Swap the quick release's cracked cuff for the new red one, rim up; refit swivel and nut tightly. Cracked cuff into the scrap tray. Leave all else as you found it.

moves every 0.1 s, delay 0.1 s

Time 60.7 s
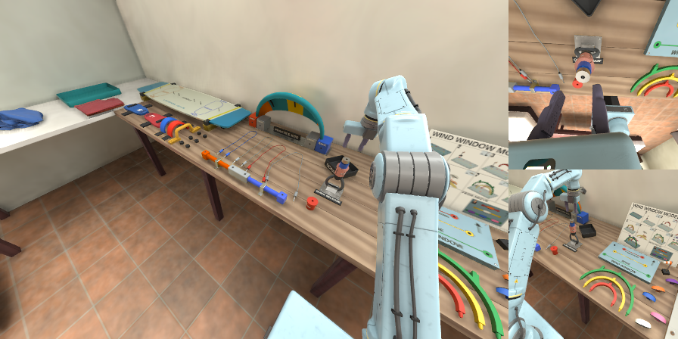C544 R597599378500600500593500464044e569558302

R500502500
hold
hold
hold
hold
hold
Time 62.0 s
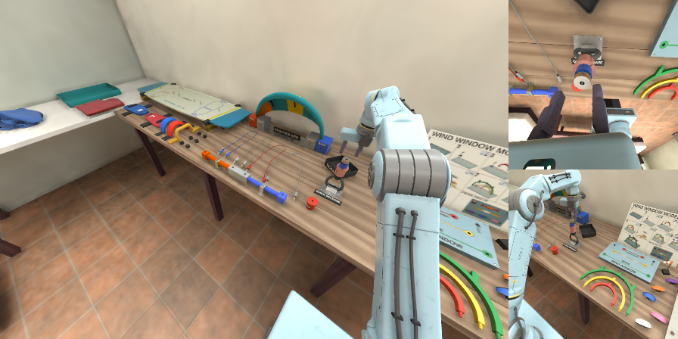C544 R596606377500600500593500463044e566556301

R497520498
R499516499
R499512500
hold
R500502500
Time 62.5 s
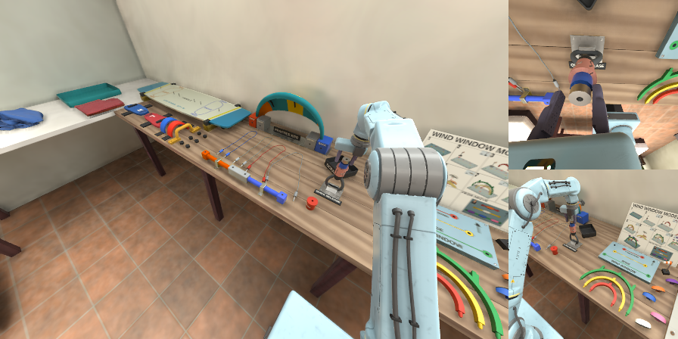C544 R595615376500600500593500463044e564555301

R500500500
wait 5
R499499501500500501460
R498498502500500501460
R498499501500500500460
R498500501500499500463
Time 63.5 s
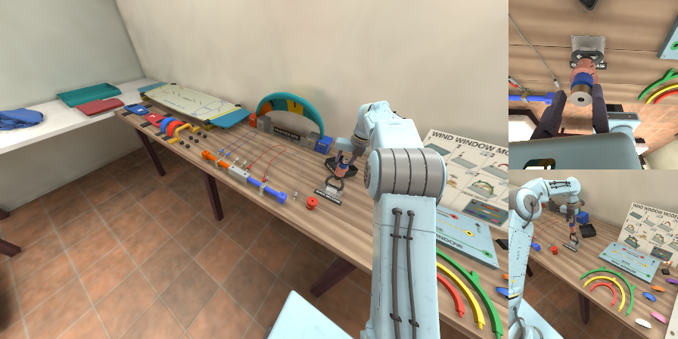C544 R594615377500600500593500463037e564555301

R500500501500494500500
R500500501500488500500
R500500502500482500500
R500500503500474500500
R500500505500462500500
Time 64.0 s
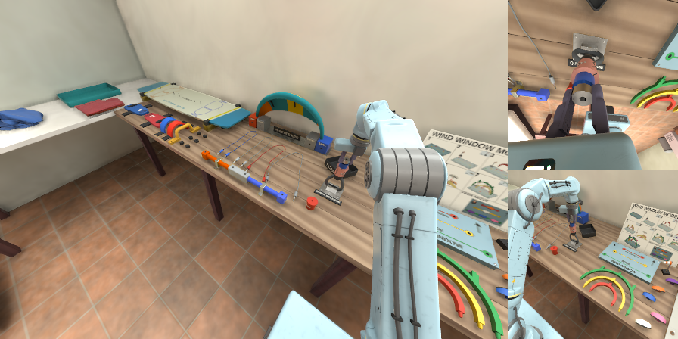C544 R594615377500600500597500475026e565556301

R499500506500451500500
R497500506500447501500
R496500506500446501500
R494500505500446501500
R493500504500446501500
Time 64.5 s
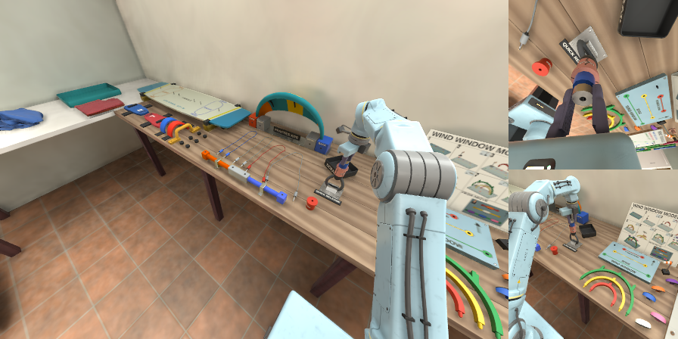C544 R594615380500600500584500554026e570558302

R492500503500446501500
R491500502500446501500
R491500500500446501500
R491500499500446501500
R491500497499446501500
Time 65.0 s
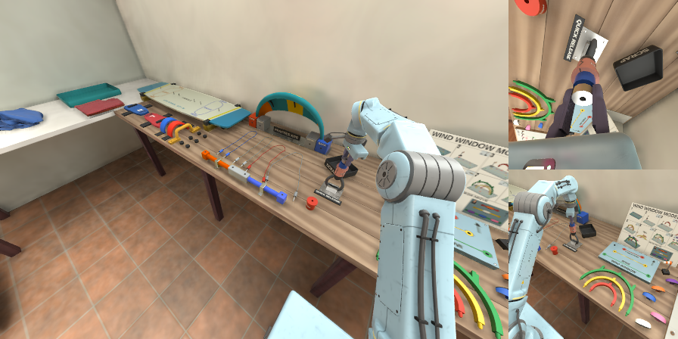C544 R591614381501600500487500599026e573558301

R492500496499447501500e510497494
R492500494499447501500
R493500493499446501500
R495500492499446501500
R496499492499446501500
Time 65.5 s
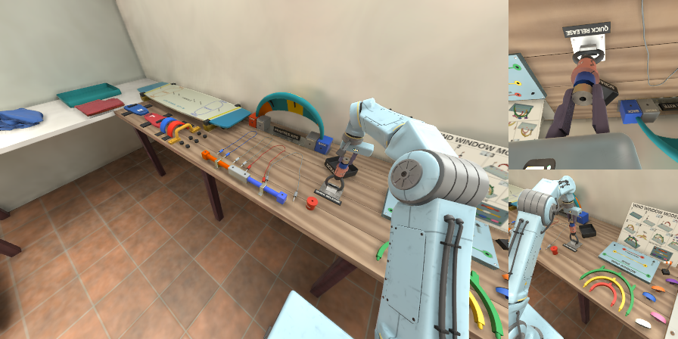C544 R588615380501600501409500541026e578556298

R497499492499446501500
R499499492499446501500
R500499492499446500500
R501499493499448500500
R503499494499449501500
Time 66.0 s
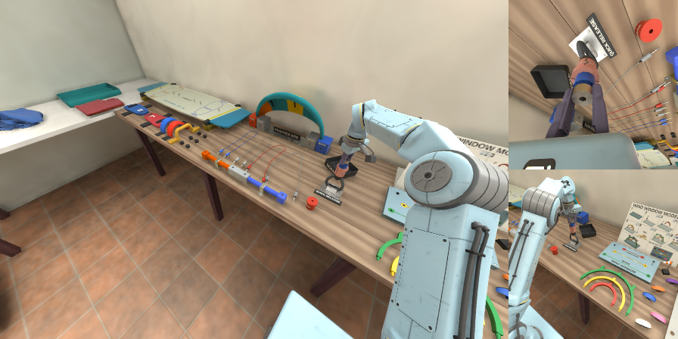C544 R588615377500600501418501443026e583554295

R503499495499449500500
R504499496499449500500
R504499498499450501500e514506498
R504499499499450500500e521512499
R504499500499449500500e527518501
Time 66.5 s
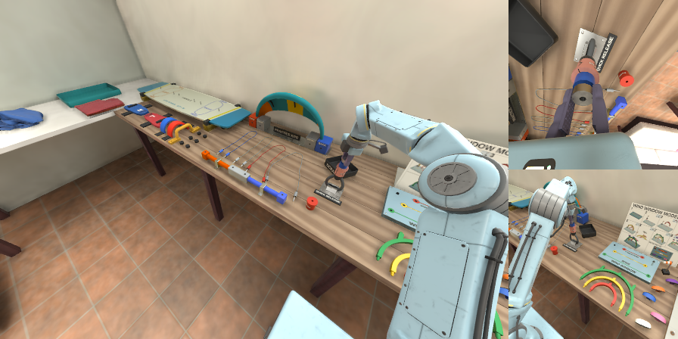C544 R591615375500600500499500400026e589555293

R503499501499454501500e524519502
R502499502500463501500
R501499502500476501500
hold
hold
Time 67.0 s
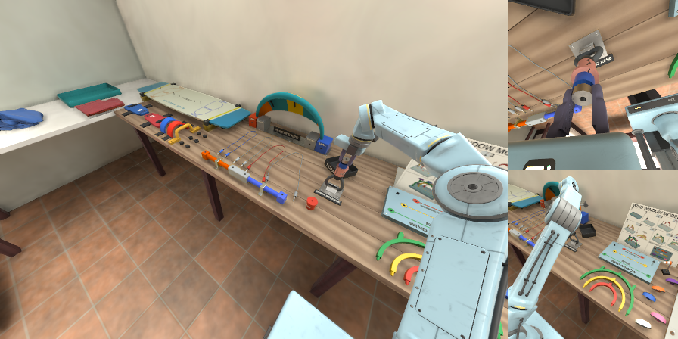C544 R593615376500600500567500426026e598562294

hold
R498499500499500500512
Re502503501
R498500501500500501500
hold
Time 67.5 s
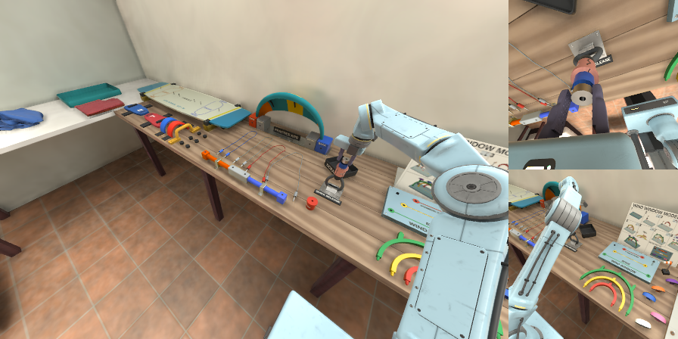C544 R593615375501600500569499427038e599563294

R500500500
R502500498
R503500497500507500500
R501500496500518500500
R497500497500530500500e492491497
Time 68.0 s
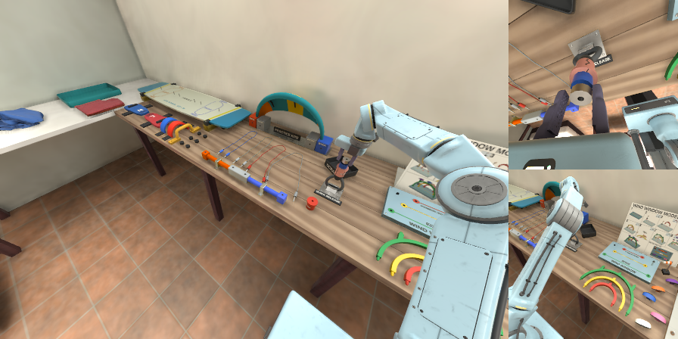C544 R594615375500600500566500425038e600562293

R494500497500542500500e480483498
R492500497500549500500e471479500
R492500499500550499500e473484500
R493499501500550499500
R493500502500550500500
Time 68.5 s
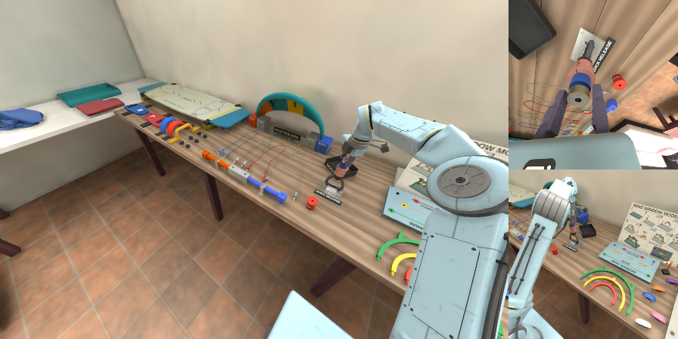C544 R591614374500600500494500400038e590554292

R493500503500551500500
R493500505500551500500
R495500507500552499500
R496500507499553499500
R497500508499553500500
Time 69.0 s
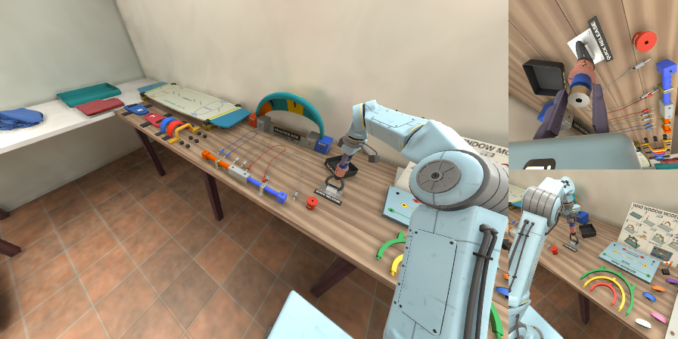C544 R587614376500600500414500449038e583553294

R499500509500554500500
R501500508500554500500
R502500508500553500500
R505501507500554499500
R506501506499555499500e496508508
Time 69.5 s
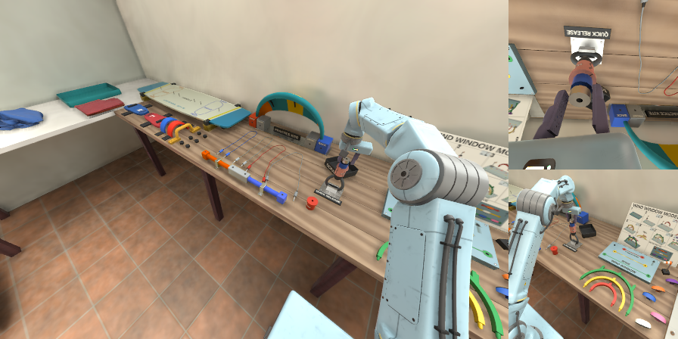C544 R587614380500600500411500546038e577556299

R506500505500554500500
R508500504500554500500
R508500502500554500500
R508500500500554500500
R508499498500553500500
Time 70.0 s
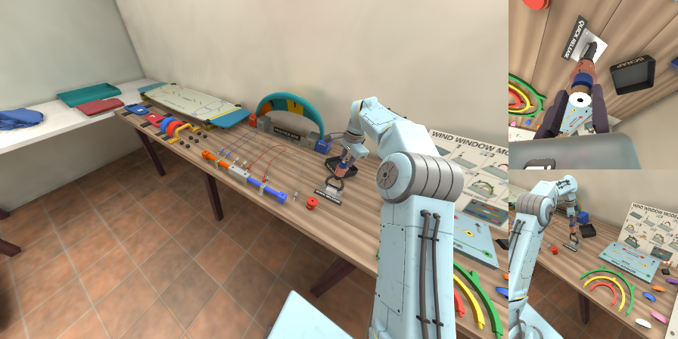C544 R591614383500600500494500600038e574560302

R508499497499553500500
R507501496499554500500
R506501494500553499500
R505499493500552499500
R503499492500552500500
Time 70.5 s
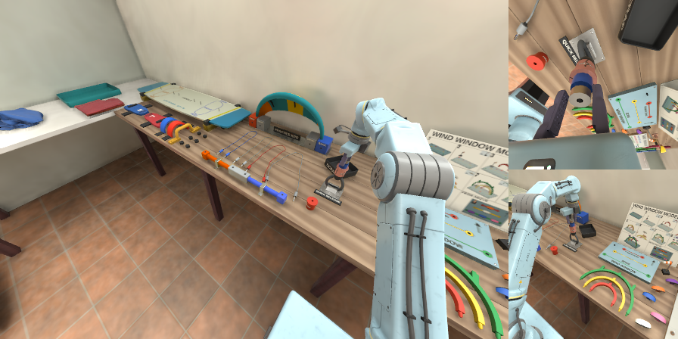C544 R595614381500600500582500557038e571559303

R501500492500551500500
R499500493500543500500e493494496
R497500496500532500500e495495497
R499500498500519500500
R499500499
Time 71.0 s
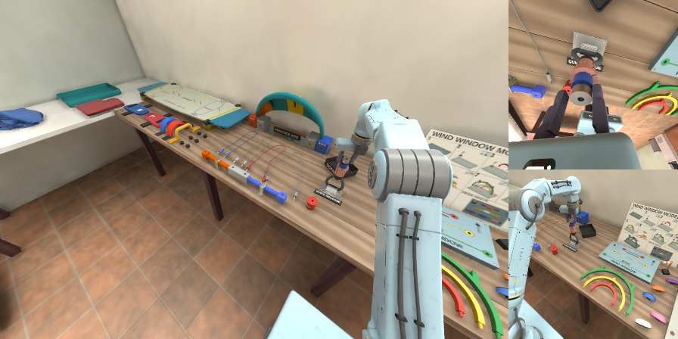C544 R595614377500600500597500477038e566556301

hold
hold
R498500500500500500462
R498500501
hold
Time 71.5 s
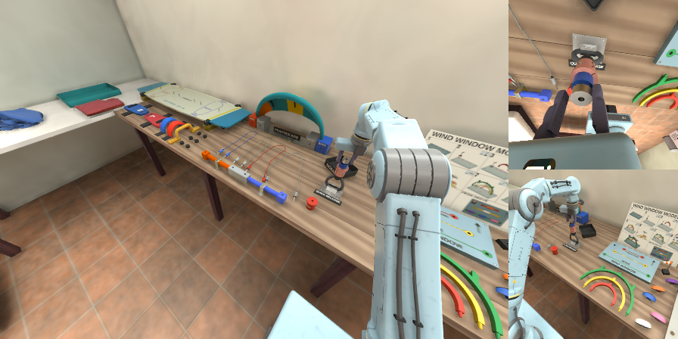C544 R594614377500600500596500471037e566555301

R499500501500497500500
R499500502500488500500
R499500503500477500500
R499500505500462500500
R498500506500451500500
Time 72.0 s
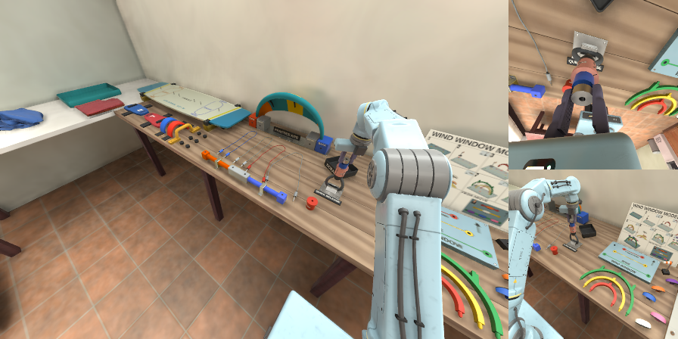C544 R594614378500600500599500488028e567556301

R497500506500446500500
R495500506500445501500
R494500505500445501500
R493500504500445501500
R492500503500445501500
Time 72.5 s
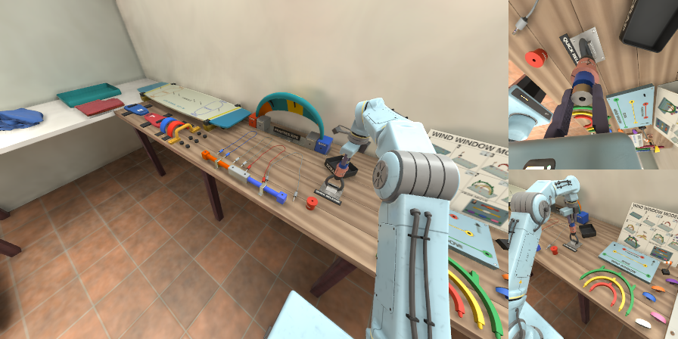C544 R593614381501600500565500576028e571558302

R491500501500445501500
R491500499500446501500
R491500498500445501500
R492500496500445501500
R493500495499446501500
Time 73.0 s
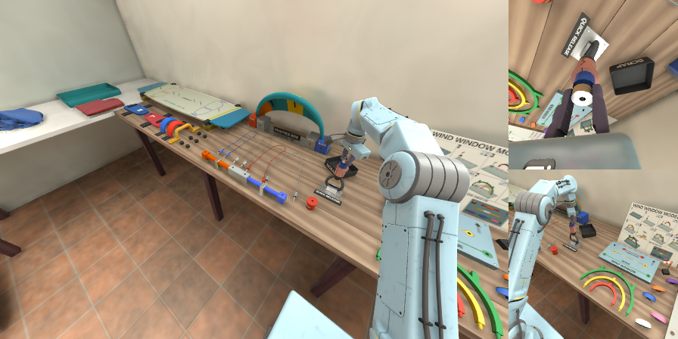C544 R590614381501600500468500595028e574558301

R494500494499445501500
R495500493499445501500
R496500492499445501500e512496492
R498500492499446501500
R499500492499447501500
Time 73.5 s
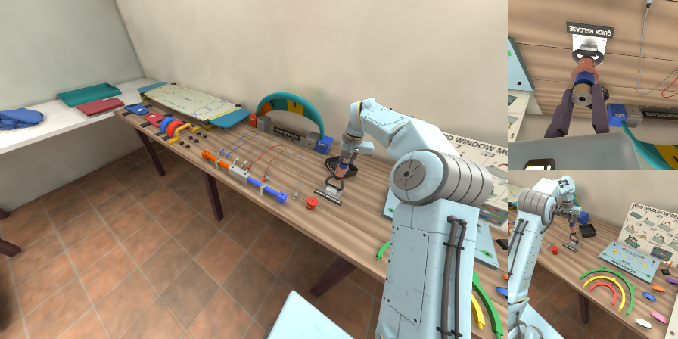C544 R588614379501600501402500522028e579556298

R501500492499447501500
R502500493499447501500
R503500493499448501500
R504500494499449501500
R505500495499449501500
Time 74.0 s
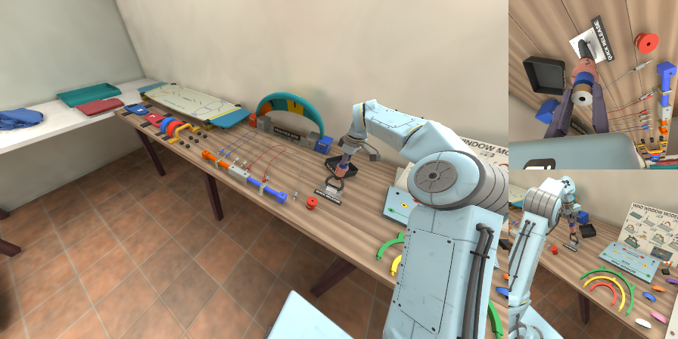C544 R589614376500600500422500437028e584554295

R506500497499449501500
R506500498499449501500e516507499
R506500500499450501500e524514499
R506500501499449500500e528520501
R505500502500453500500e523519502
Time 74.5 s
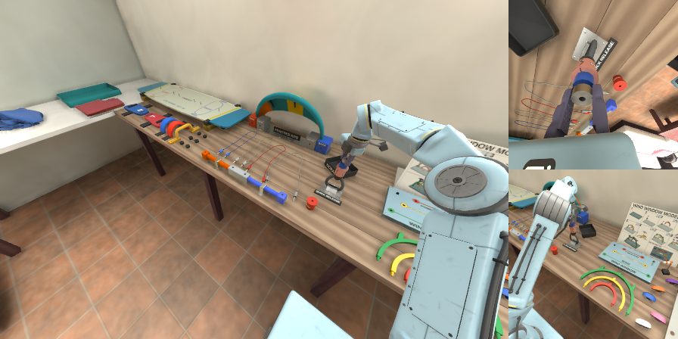C544 R591614375500600500508500400028e593557293

R504500502500463501500e513513503
R502500502500476501500e504506503
R501500501500489500500
hold
hold
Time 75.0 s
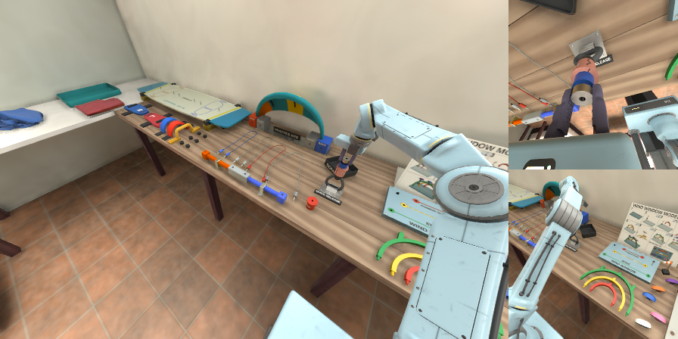C544 R594614375500600500568500427028e599562294

R500500501500500500510
hold
hold
hold
hold
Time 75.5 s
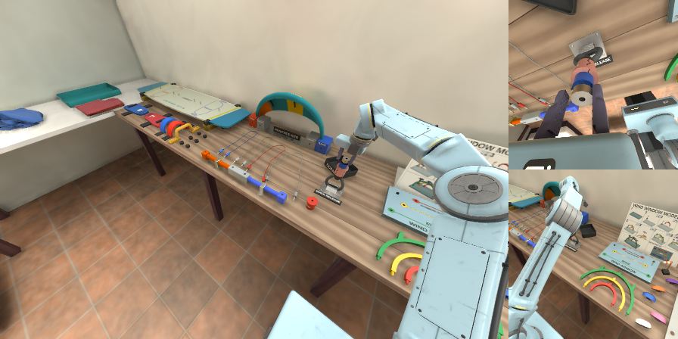C544 R594614376500600500569500427038e599562294

R500500499
R501500498500501500500
R501500497500511500500
R499500496500523500500
R495500496500535500500e491489497
R493500497500544500500e479482498
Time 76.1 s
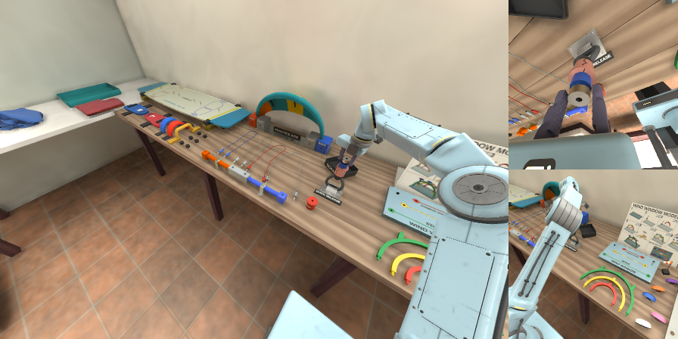C544 R594614374500600500549500413038e599561293

R492500498500549500500e470480500
R492500500500551500500e469483501
R493499501500551500500e477490503
R493500503500550500500
R494500504500550499500
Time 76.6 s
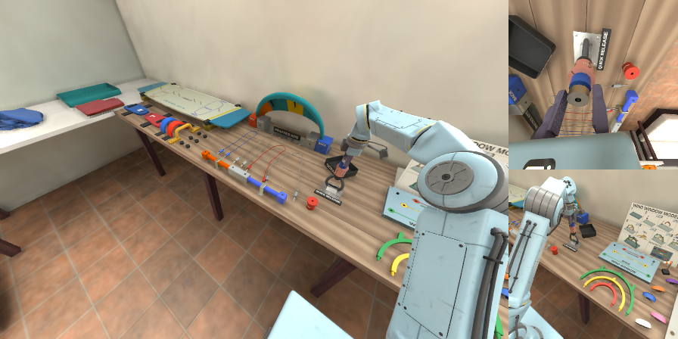C544 R590614374500600500460500409038e586553293

R494500506500551499500
R495500506500551500500
R496501507500552500500
R498500508499553500500
R499500509499554500500
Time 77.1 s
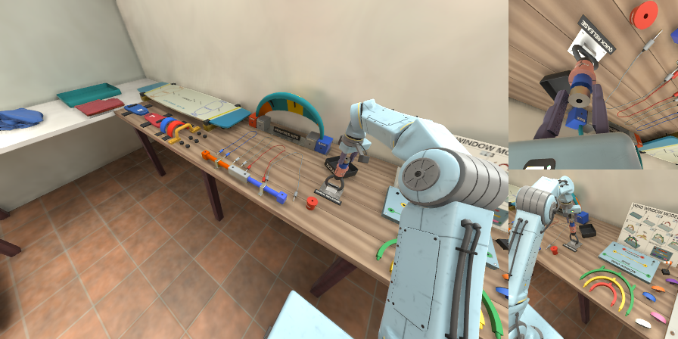C544 R587614377500600500401500483038e579553296

R502500509500554499500
R503500508500555499500
R504500507500555500500
R506501506500555500500
R507500504500555500500
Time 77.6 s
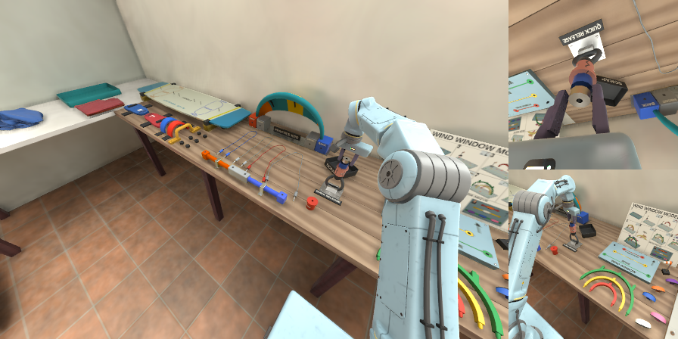C544 R588614382500600500435500576038e574557301

R508500503500555500500
R509500502499555500500
R509500500499555500500e500504502
R508500497500554500500
R508500495500554500500
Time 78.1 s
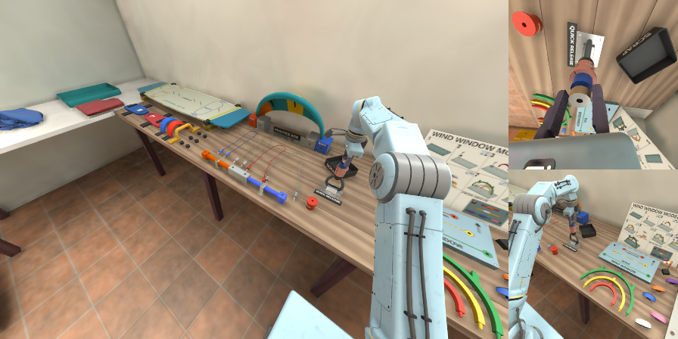C544 R592614382500600500534500594038e571560304

R506500495500553499500
R505500494500552499500
R504499492500553500500
R503500492500553500500
R501500492500552500500
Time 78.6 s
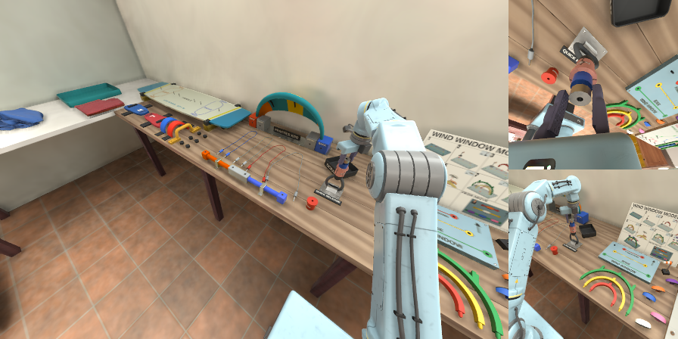C544 R595614379500600500598500522038e568558303

R498499492500552500500
R497500492499552500500
R496501494499545500500
R496500497500534500500e485501502
R497499499500521499500e487502503
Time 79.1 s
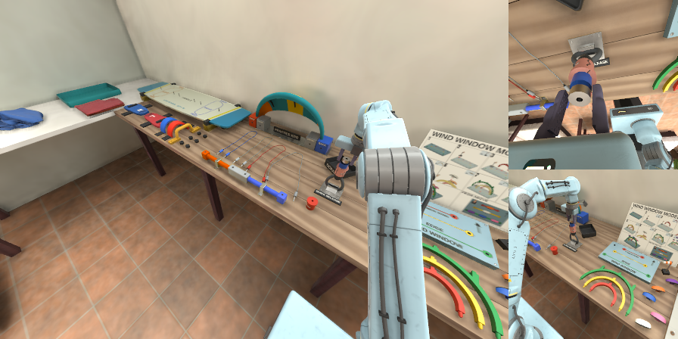C544 R594614375500600500581500441038e560556302

hold
R500501500500501500500
hold
R500500500500500500462
hold
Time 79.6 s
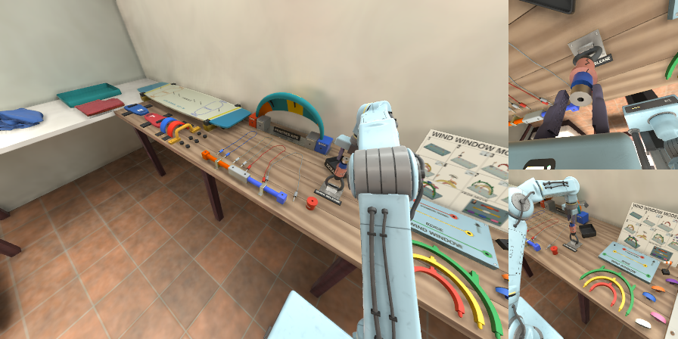C544 R593614375500600500568500427038e557556303

R500500501e497503502
R499500502e496504503
R500500500500499500500
R501500501500491500500
R502500502500480500500e503502501
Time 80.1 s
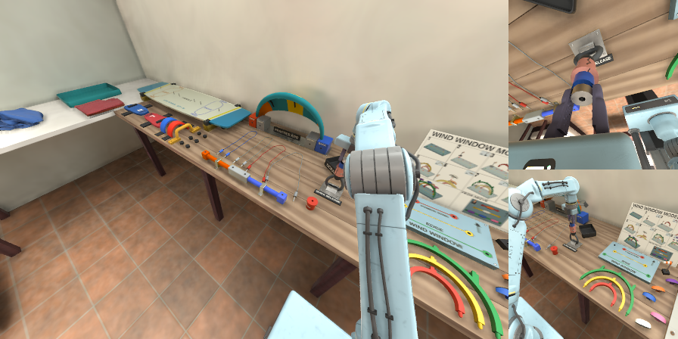C544 R593614376500600500569500427028e556557303

R503500503500466500500
R503500505500453500500
R502500506501447500500
R500500507501445501500
R499500507500444501500
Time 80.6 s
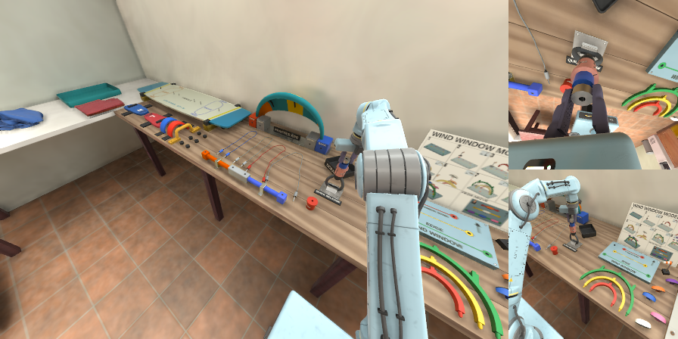C544 R594614378500600500599500488028e561558303

R497500506500445501500
R496500505500445501500
R494500504500445501500
R493500503500445501500
R493500502500445501500
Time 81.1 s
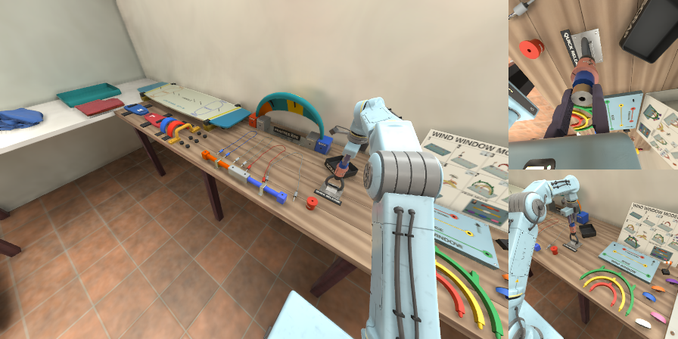C544 R593614381501600500551500586028e567559303

R492500500500445502500
R492500499500445502500
R492500497499445501500
R493500495499445501500
R494500494500446501500
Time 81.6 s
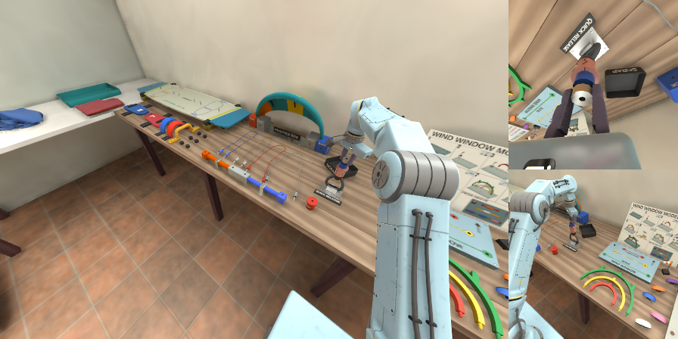C544 R590614381500600500450500587028e571558302

R495500493499446501500
R496500492499446501500
R498500492500445501500
R499500491500445501500
R501500492500447500500
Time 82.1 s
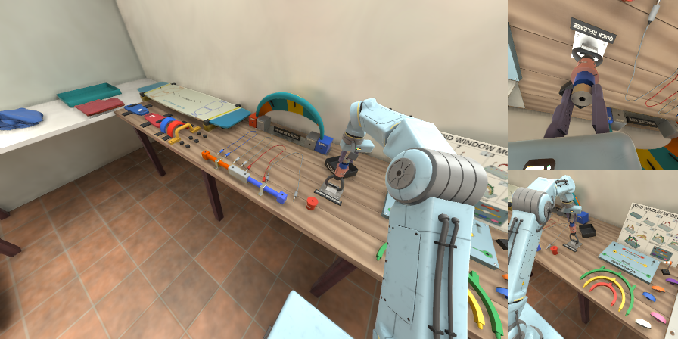C544 R588614379500600500400500501028e575555298

R502500492499448500500
R504500493499448501500
R505500494500448501500
R506500495500450501500
R506500496499451501500
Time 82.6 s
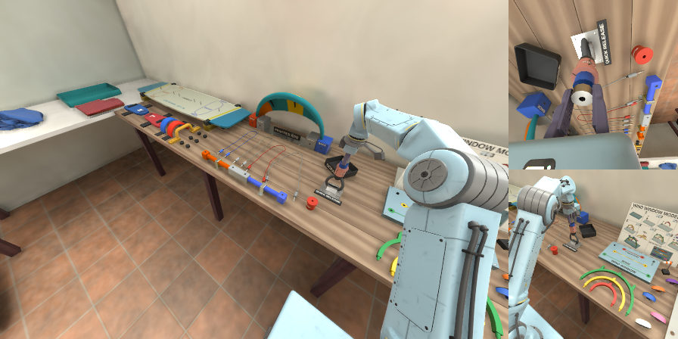C544 R589614376500600500445500417028e581553295

R507500497499450500500
R507500499500450501500
R507501500499450501500e517509500
R506501501499451500500e523513500
R505500502500459500500e519512501
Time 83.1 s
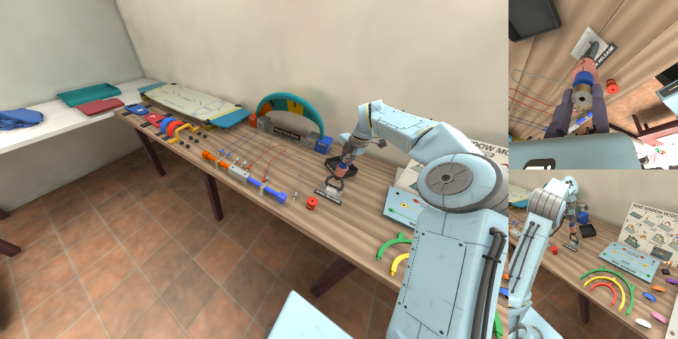C544 R592614375500600500527500404028e588555293

R504500502500468500500e510508502
R502500501500482500500
R501500501
hold
R501500500500500500500
hold
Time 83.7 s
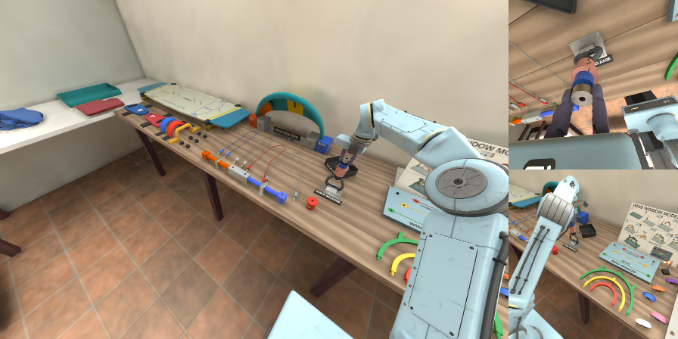C544 R594614376500600500569500427028e593558294

R500500500500500500510
hold
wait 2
R500500500
R501500499
R502500498500502500500
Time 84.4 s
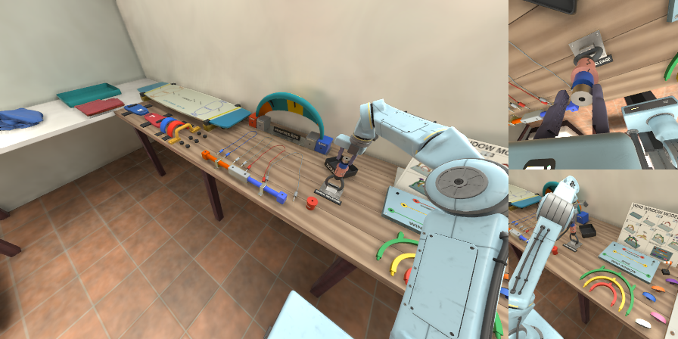C544 R594614375500600500569500427038e593558294

R501500497500511500500
R498501496500522500500
R495501497499534500500e486491499
R493500498499543500500e478488500
R492499499500548500500e481489499
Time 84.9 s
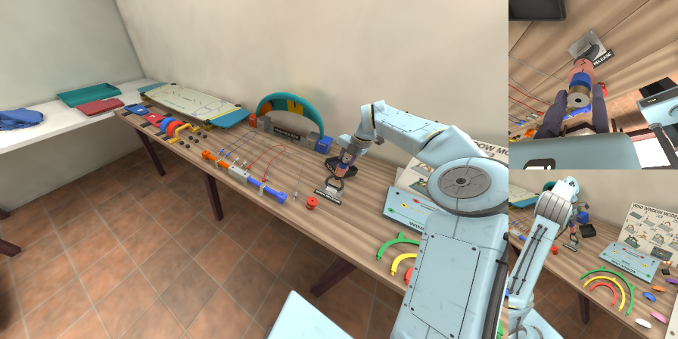C544 R593614374500600500543500410038e591556293

R493500499500549499500e486493499
R493500501500550499500
R492500503500550500500
R494500504500550500500
R494500505500551499500
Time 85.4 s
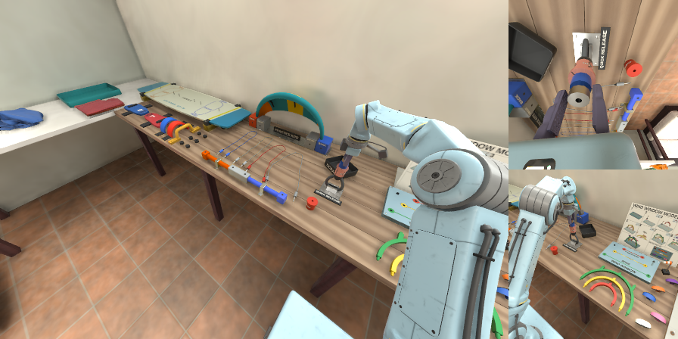C544 R589614374500600500453500412038e582552293

R494499506500552499500
R496499507500553500500
R499500509500555500500
R500501509499555500500
R501501508499555500500
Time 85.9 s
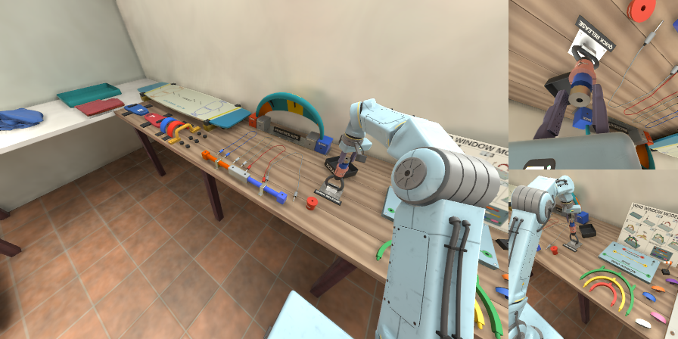C544 R587614378500600500400500492038e575554297

R503501508500554500500
R505500507500555499500
R506500506499555499500
R507500505500555500500
R508500503500555500500
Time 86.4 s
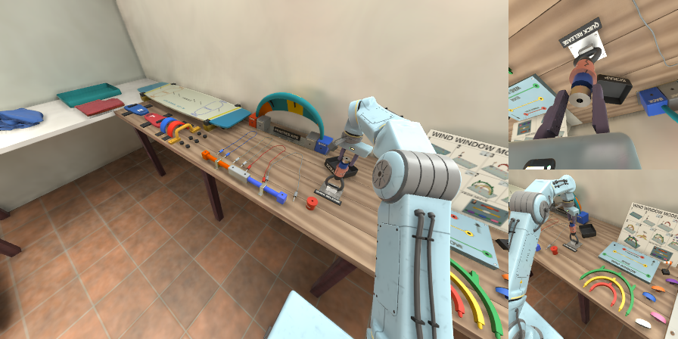C544 R588614382500600500443500582038e571558302

R509500501500555500500
R509500500500555500500
R508500497500555500500
R508500495499555500500
R506500494499554500500
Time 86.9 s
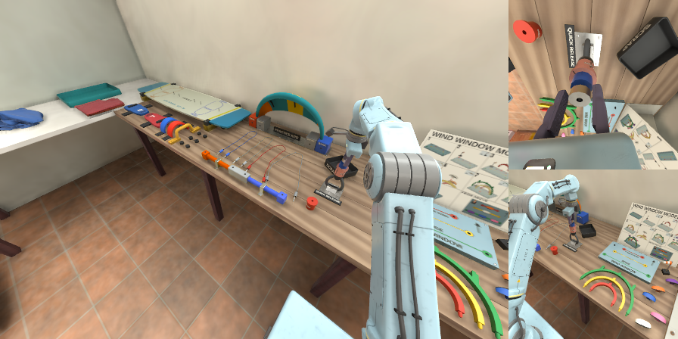C544 R593614382500600500544500590038e568560304

R505500494500555500500
R504499493500556499500
R502499491500555499500e490493496
R500500491500555500500
R499500491500555500500
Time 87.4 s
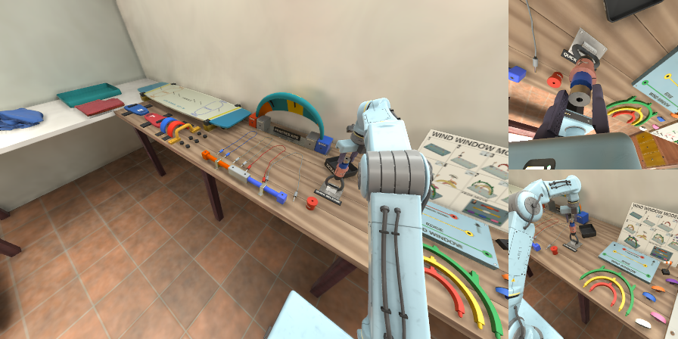C544 R595614379500600500600500508038e563558303

R497501493499553500500
R496500495500542500500
R496500498500529500500
R497500499500515500500
hold
